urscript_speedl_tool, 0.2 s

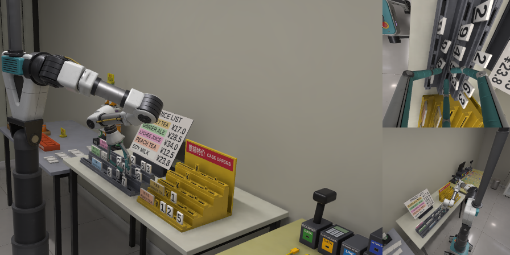R -291 674 1827, 32 94 13, 87 -34 35, 28, tips 0 -20 199, 18 10 199, -17 10 200. Base. Camera 774, 1 24 97, 100 -6 0

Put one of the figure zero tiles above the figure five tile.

speedl(in_tool([0.001, -0.013, 0.028, 0.00, 0.00, 0.00]), a=5)
rq_move(215)
set_thumb([0.000, 0.000, 0.000])
set_index([0.000, 0.000, 0.000])
set_middle([0.000, 0.000, 0.000])
set_base([0.000, 0.000, 0.00])
